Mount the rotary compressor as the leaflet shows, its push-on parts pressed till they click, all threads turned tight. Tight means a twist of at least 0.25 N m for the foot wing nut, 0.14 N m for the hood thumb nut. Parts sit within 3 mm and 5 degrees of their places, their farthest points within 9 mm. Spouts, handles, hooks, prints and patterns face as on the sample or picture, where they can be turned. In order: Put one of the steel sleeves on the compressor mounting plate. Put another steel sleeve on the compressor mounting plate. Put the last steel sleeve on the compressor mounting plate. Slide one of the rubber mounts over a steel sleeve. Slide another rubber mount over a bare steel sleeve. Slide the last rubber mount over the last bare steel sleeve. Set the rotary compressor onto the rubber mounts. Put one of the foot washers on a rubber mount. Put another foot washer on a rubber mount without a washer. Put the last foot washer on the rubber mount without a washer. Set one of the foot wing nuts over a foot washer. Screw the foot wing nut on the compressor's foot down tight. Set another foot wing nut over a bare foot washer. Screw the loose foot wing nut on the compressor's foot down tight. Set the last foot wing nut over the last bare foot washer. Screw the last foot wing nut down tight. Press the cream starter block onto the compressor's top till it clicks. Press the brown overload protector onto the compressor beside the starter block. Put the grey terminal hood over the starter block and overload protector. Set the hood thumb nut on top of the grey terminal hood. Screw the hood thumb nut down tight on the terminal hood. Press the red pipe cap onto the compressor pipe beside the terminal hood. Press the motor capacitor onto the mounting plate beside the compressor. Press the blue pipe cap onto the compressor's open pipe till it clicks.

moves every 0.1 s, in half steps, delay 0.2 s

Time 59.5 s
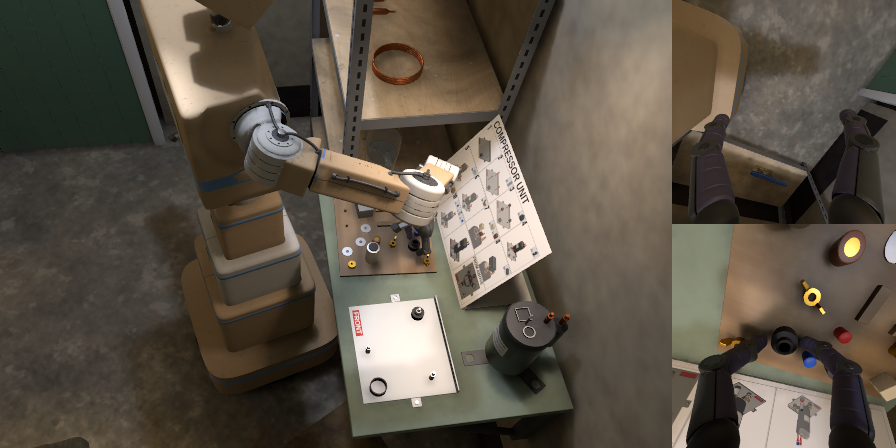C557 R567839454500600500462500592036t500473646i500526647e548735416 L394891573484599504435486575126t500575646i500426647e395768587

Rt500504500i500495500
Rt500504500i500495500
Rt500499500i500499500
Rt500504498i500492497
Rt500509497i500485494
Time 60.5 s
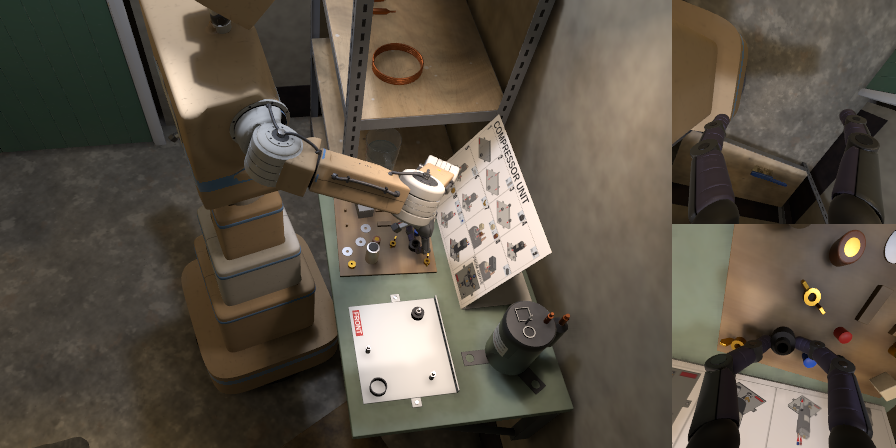C557 R567839454500600500462500592022t500480645i500518646e548735416 L394891573484599504435486575126t500575646i500426647e395768587

R501456465
R502460435
R503470406
R503478389
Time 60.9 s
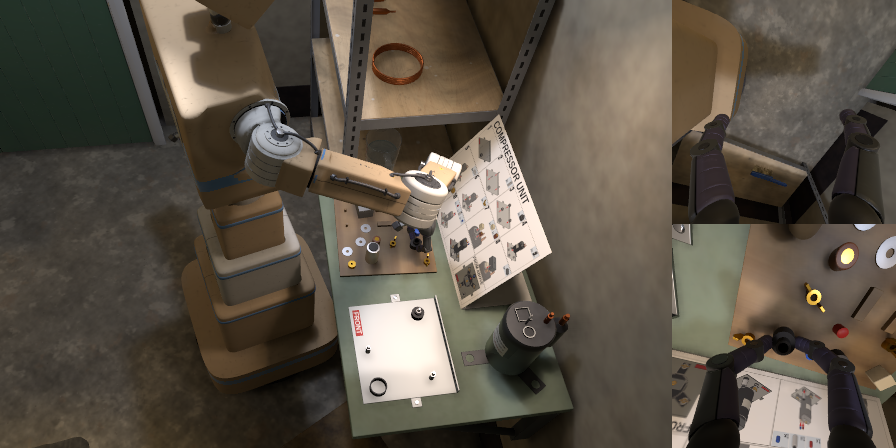C557 R567832449501600500462500592021t500480645i500518646e548729407 L394891573484599504435486575126t500575646i500426647e395768587

R503482383e474474415
R503486385e470474422
R503486389
R504484387
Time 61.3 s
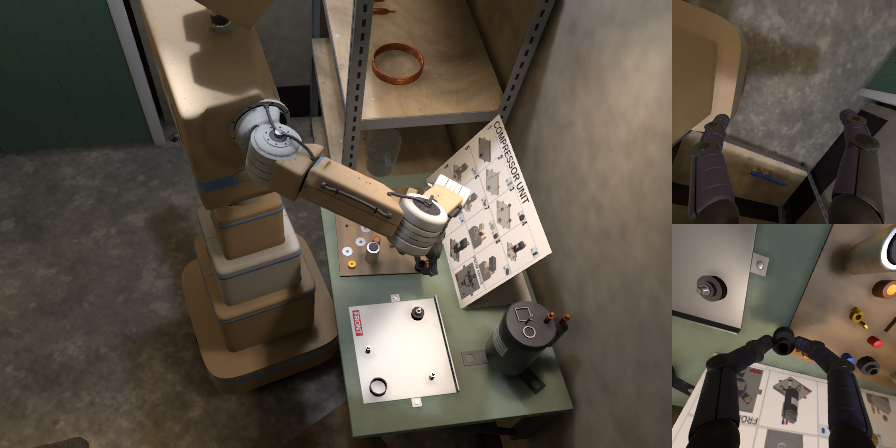C557 R568828426501600500462500592021t500480645i500518646e543724389 L394891572484599505435486575126t500575646i500426647e395768587

R502484387500500502500
R503484383
R504484386
R504486387
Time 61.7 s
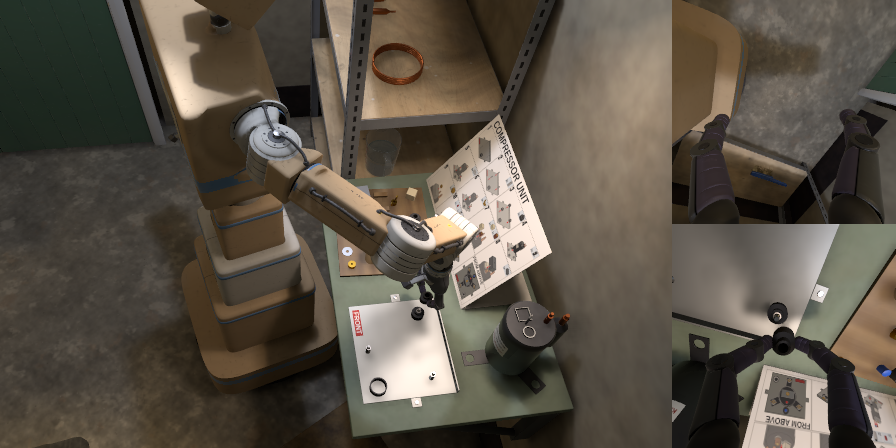C557 R569825402500600500462500592021t500480645i500518646e534721375 L394891572484599505435486575126t500575646i500426647e395768587

R503486389
R503488400
R501490416
R500492428
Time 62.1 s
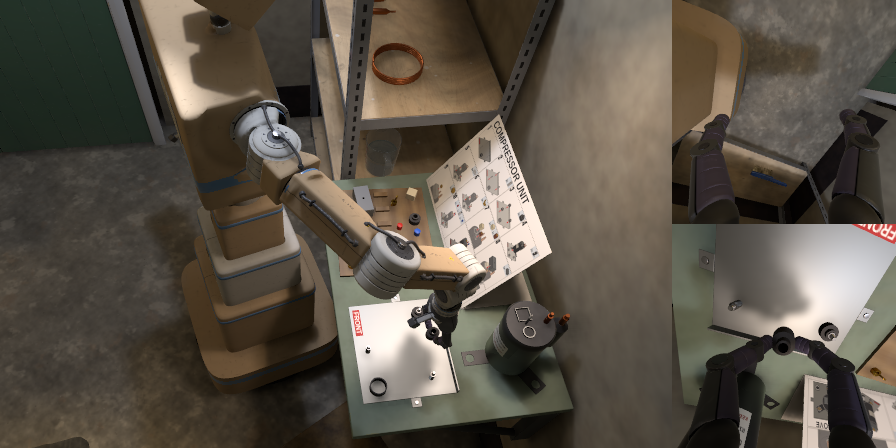C557 R570823376499600501462499592021t500480645i500518646e528719369 L394891572484599505435486575126t500575646i500426647e395768587

R500492444
R499494463
hold
R499496498
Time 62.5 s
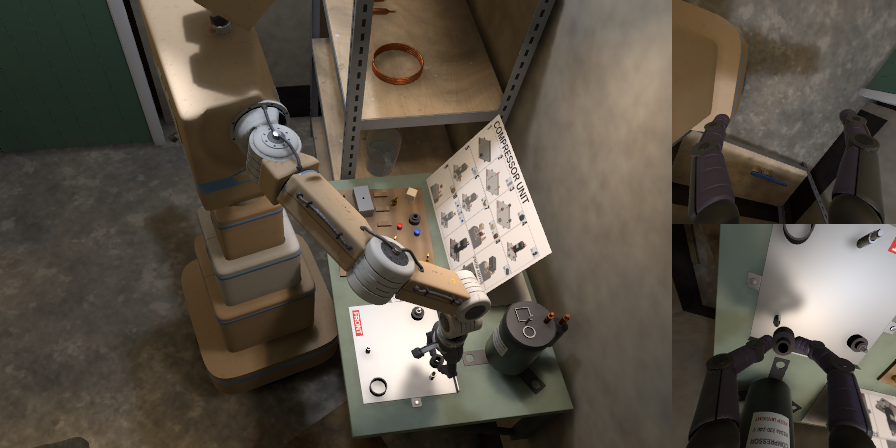C557 R570822363499600500462499592021t500480645i500518646e527720368 L394891572484599505435486575126t500575646i500426647e395768587

hold
hold
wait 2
R497496505
hold
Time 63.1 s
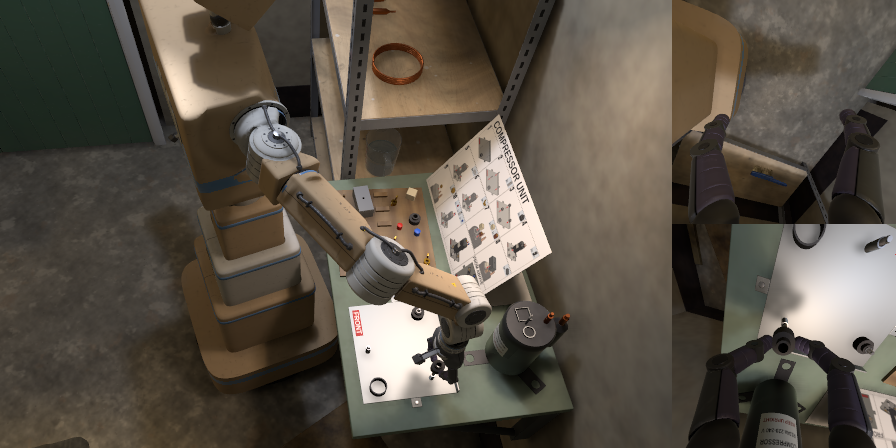C557 R570822363499600500462500592021t500480645i500518646e527720368 L394891572484599505435486575126t500575646i500426647e395768587

hold
hold
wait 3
R498512501
R498530501
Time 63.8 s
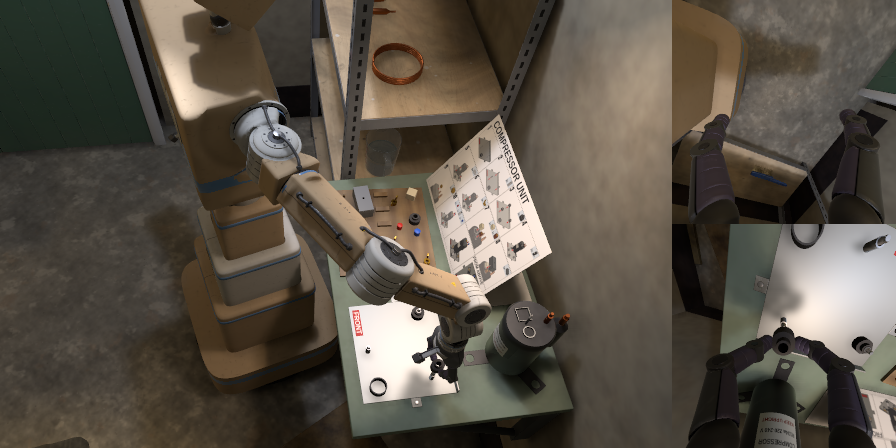C557 R570822363500600500462500592021t500480645i500518646e527719367 L394891572484599505435486575126t500575646i500426647e395768587

R498540501
R498540501499500498500e514516516
R498532501e509512513
R498520501
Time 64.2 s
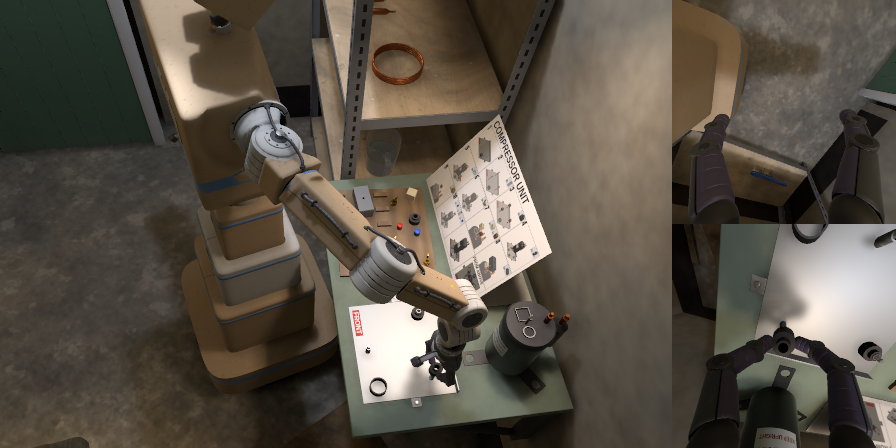C557 R570830363500600500462500592021t500480645i500518646e529723371 L394891572484599505435486575126t500575646i500426647e395768587

R496512501
R498506500
R498504500
R498504501
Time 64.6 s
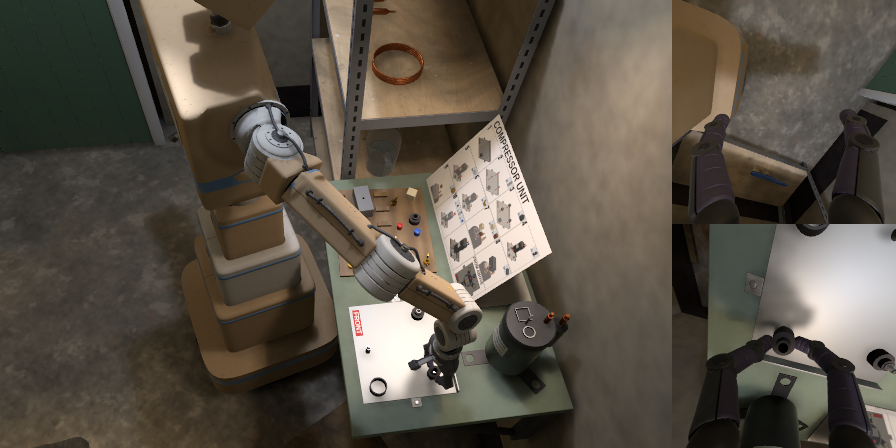C557 R570834363500600500462501592021t500480645i500518646e530725372 L394891572484599505435486575126t500575646i500426647e395768587

hold
hold
hold
R498498500
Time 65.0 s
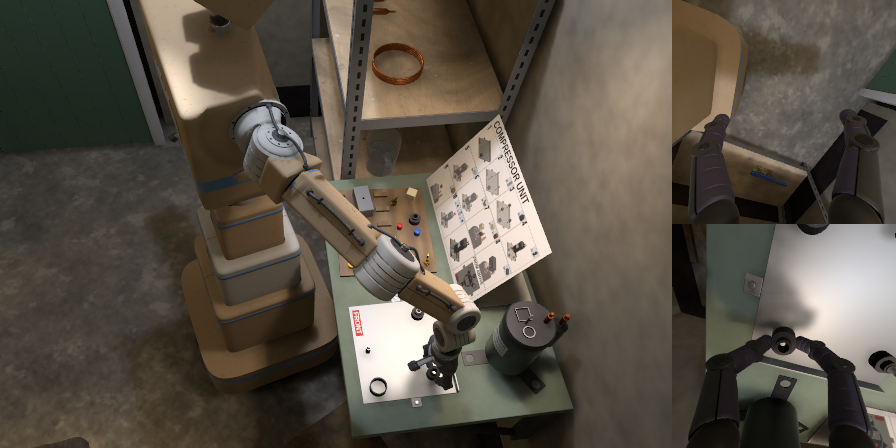C557 R570835363500600499462501592023t500479646i500519646e530726372 L394891572484599505435486575126t500575646i500426647e395768587

hold
R498500500t500516494i500476490
R498510501t500528486i500460477
R498520501t500538477i500449462
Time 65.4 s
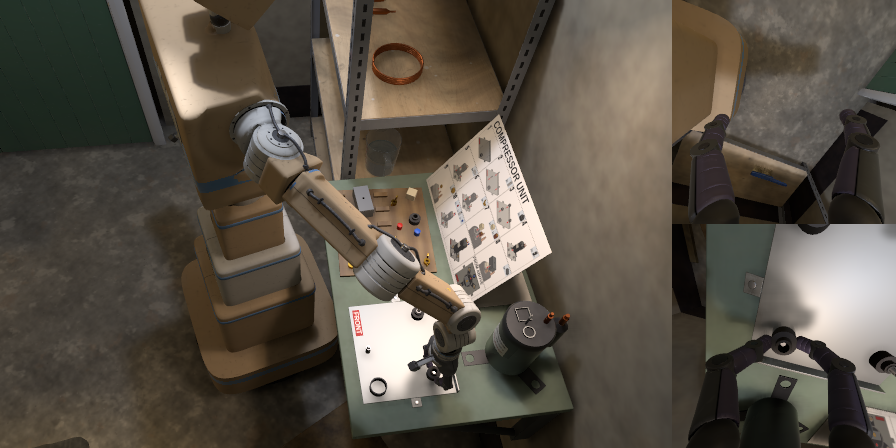C557 R570835363500600500462501592023t500479646i500519646e530726373 L394891572484599505435486575126t500575646i500426647e395768587

R498524501t500538476i500448461
R498526501
R498524501t500537477
R498520501
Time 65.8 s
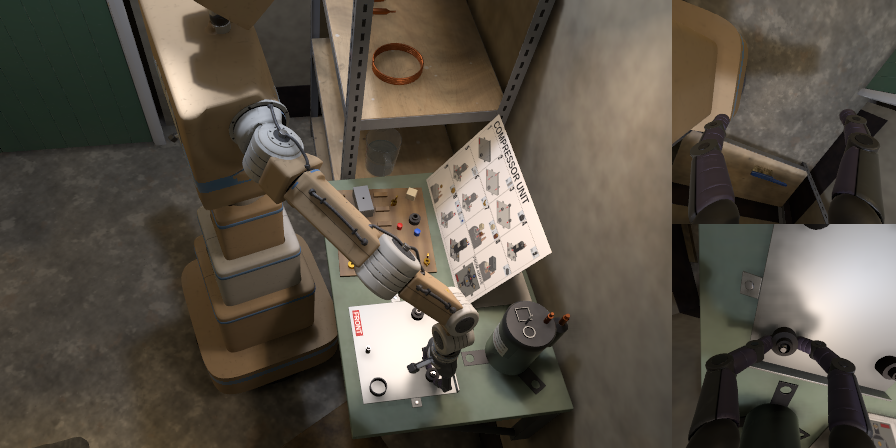C557 R570839363500600499462501592022t500481644i500519646e532730375 L394891572484599505435486575126t500575646i500426647e395768587

R498518501
R498520501
R498522501
R498518501
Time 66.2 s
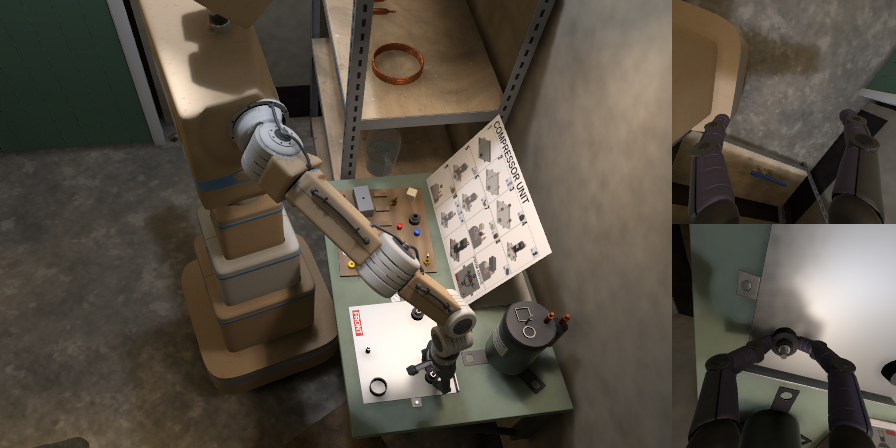C557 R571841363501600499462501593022t500481644i500519645e532732376 L394891573484599504435486575126t500575646i500426647e396768587

R498508501
R498498501
R498498501
hold
